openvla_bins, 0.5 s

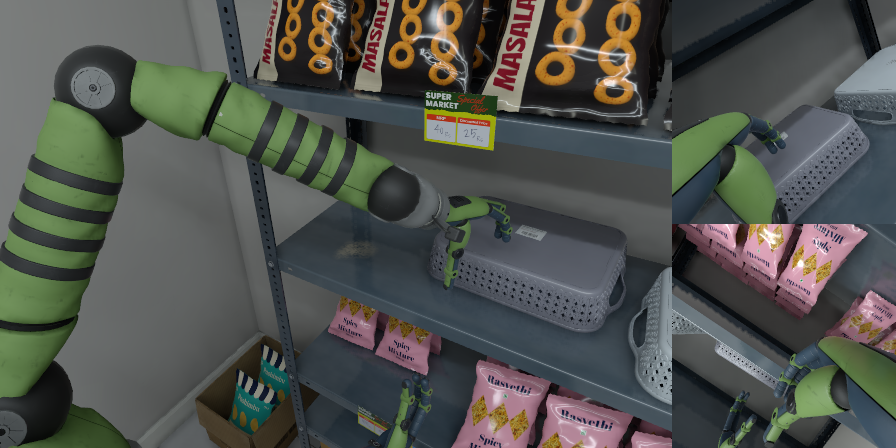R 125 265 752, 28 -95 -9, 59 10 80, 35, tips 15 16 147, 23 66 144, 6 66 144. L 240 59 790, 33 71 62, -75 60 -28, 118, tips 15 27 141, 23 -110 144, 6 -110 144. Camera 606, -7 -85 -52

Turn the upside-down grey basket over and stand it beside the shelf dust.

127 128 129 129 127 130 75 128 128 128 128 128 128 128 128 128 130 128 129 128 128 130 255 128 128 128 128 128 128 128 128 128
